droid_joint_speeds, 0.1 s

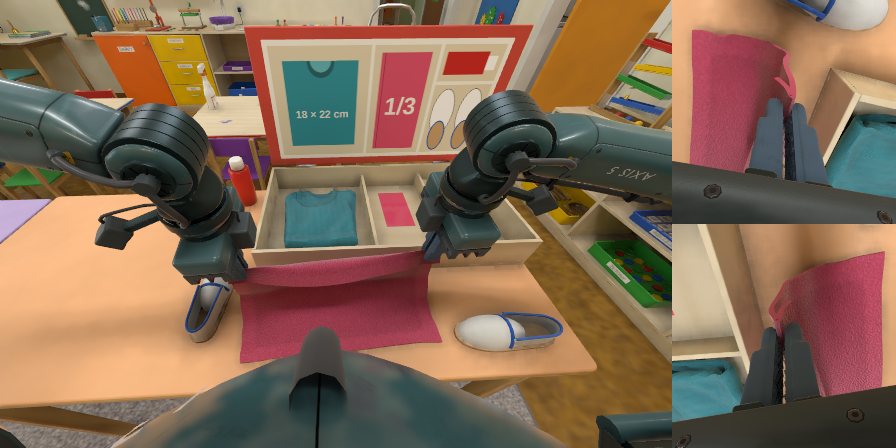R joints 91 52 -79 133 -89 96 -13, 350 -171 136, 14 1 -99, -99 -6 -14, 4. L joints 129 39 -118 134 -76 69 -1, 329 132 136, 13 1 -99, 99 5 13, 4. Torso joints 255. Base. Head -3 45. Camera 110 -4 445, 71 -4 -71, -5 -100 0

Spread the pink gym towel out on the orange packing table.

[0.02, -0.01, 0.01, 0.01, 0.03, 0.02, 0.02, 1.00, 0.01, 0.02, 0.01, 0.01, 0.02, 0.01, -0.01, 1.00, 0.000, 0.000, 0.000, 0.00, 0.00, 0.00]
